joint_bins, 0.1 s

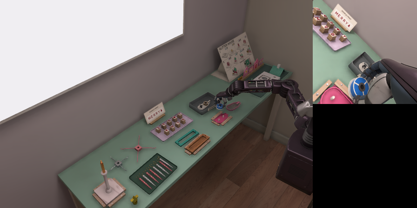R joints 103 56 -106 89 -107 55 -137, 597 -283 112, 0 0 -100, 100 -5 0, 35, tips 13 15 104, 20 62 105, 5 62 105, -9 36 47, -18 36 43. Torso joints 544. Base. Camera 16 961 1173, 53 -58 -62, -76 -65 -5

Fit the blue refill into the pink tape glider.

125 123 127 131 118 140 157 63 128 130 127 128 127 127 128 126 127 128 128 128 128 128 128 128 128 128 128
